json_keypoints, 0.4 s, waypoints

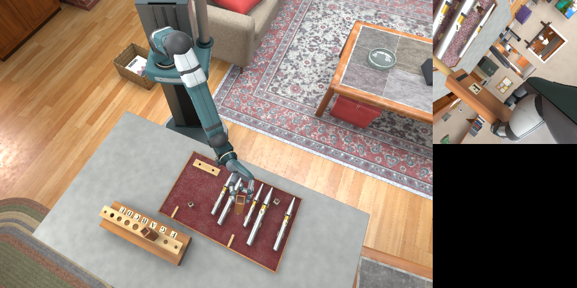R 738 380 251, 99 -9 -5, 9 100 -3, 15, tips 15 26 124, 15 68 126, 7 44 67. Base. Camera 975 362 1154, -44 -8 -89, -8 100 -5
{"arm": {"points": [618.4, 391.1, 257.6, 736.2, 362.6, 251.9, 739.3, 397.4, 250.9], "thumb": [15.4, 26.1, 124.5], "index": [15.3, 68.2, 125.7], "middle": [6.7, 43.9, 66.7]}, "base": [0.0, 0.0, 0.000]}

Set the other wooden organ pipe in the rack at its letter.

{"arm": {"points": [621.2, 383.7, 265.4, 739.4, 361.1, 259.4, 741.5, 381.5, 258.9], "thumb": [15.4, 35.6, 122.0], "index": [16.3, 58.2, 123.2], "middle": [6.7, 43.9, 65.8]}, "base": [0.1, 0.0, 0.000]}
